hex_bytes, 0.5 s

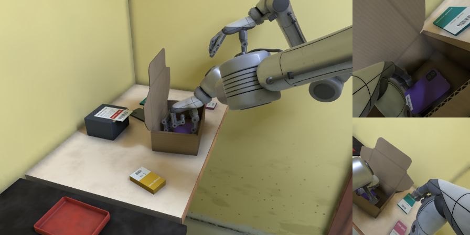R 190 303 984, -14 99 -3, -98 -13 14, 104, tips 9 -10 133, 25 112 135, 7 113 135, -11 113 131. L 11 525 815, -8 98 -18, 98 4 -21, 60, tips 12 -12 134, 26 -88 135, 6 -88 135, -11 -47 60. Base. Camera 544, -1 50 87, 100 1 0

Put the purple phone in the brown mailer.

8008008008008008000008008008008008008008008008008008008007FD8007FC7F87F78025007F08527FF8027A17FE8017B3801800813842800800800
